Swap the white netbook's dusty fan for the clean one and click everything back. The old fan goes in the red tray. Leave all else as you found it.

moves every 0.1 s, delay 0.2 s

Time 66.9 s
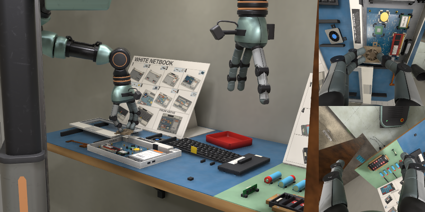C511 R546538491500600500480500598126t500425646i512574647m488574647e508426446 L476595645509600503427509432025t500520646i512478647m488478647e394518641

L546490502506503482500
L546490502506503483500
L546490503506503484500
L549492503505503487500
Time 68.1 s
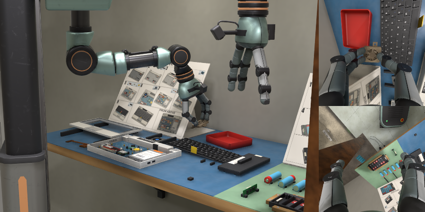C511 R546539491500600500480500598126t500425646i512574647m488574647e508426446 L542593649526596507421525444025t500520645i512478647m488478647e448537630

L537506503497502514500
L533506503497502512500
L522509502498501508500
L513511501499501504500
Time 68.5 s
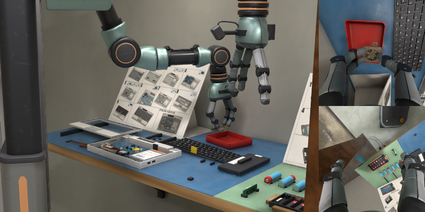C511 R546539491500600500480500598126t500425646i512574647m488574647e508426446 L559596651504600501417504445025t500520646i512478647m488478647e478529634

L503508501
L499502501500500500500
L498499501
hold
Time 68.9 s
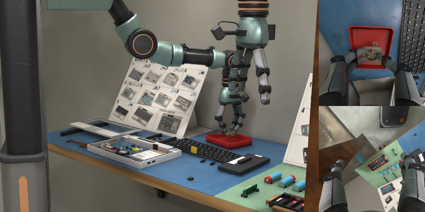C511 R546539491500600500480500598126t500425646i512574647m488574647e508427445 L562600651500600500416500446025t500520646i512478647m488478647e486525635

hold
L500508502
L501516504499499500500
L500518503
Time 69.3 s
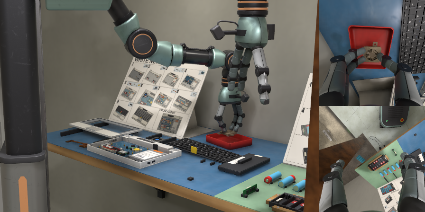C511 R546539490500600500480500598126t500425646i512574647m488574647e508426446 L562601651500600500416500446025t500520646i512478647m488478647e486524635

L499515501500499499500
L499508500
hold
hold
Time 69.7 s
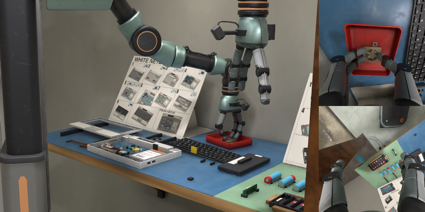C511 R546539491500600500480500598126t500425646i512574647m488574647e508426445 L563608652500600500417500444025t500520646i512478647m488478647e489523636

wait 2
Lt500490496i500508497m500508497
Lt500501499i500500499m500500499
Lt500509500i500494500m500494500
Lt500510500i500493500m500493500
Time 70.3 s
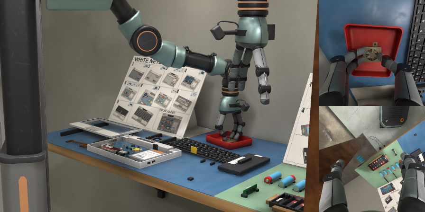C511 R546539491500600500480500598126t500425646i512574647m488574647e508426445 L563608652500600500417500444026t500520645i512478646m488478647e489523636

hold
Li500497500m500497500
Lt500501500
L498497500
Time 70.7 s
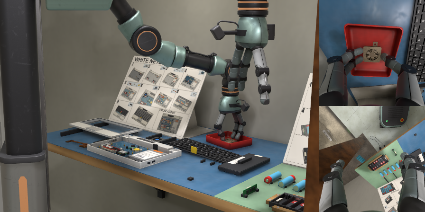C511 R546539491500600500480500598126t500425646i512574647m488574647e508426445 L563608652500600500417500444042t500530645i512471646m488471647e489523636

L498485500
L497474501
L492472502501499498500
L485476502501498495500
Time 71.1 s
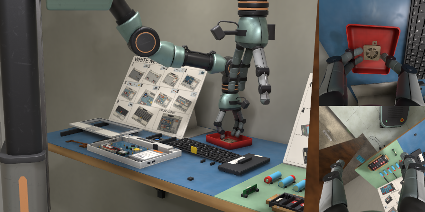C511 R546539491500600500480500598126t500425646i512574647m488574647e508426445 L563602652500600500417500444042t500530645i512471646m488471647e486524635

L474484504502496492500
L465489505502495489500
L459491506503494486500
L454491507504492485500
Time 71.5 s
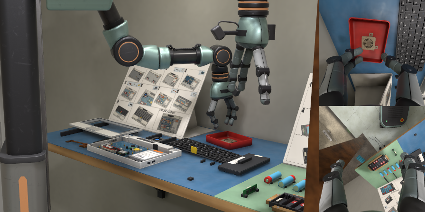C511 R546539490500600500480500598126t500425646i512574647m488574647e508426445 L553594653512599503421511440042t500530645i512471646m488471647e468533635

L450492507503492487500
L450495507501492491500
L450501508499491498500
L452506509496491506500
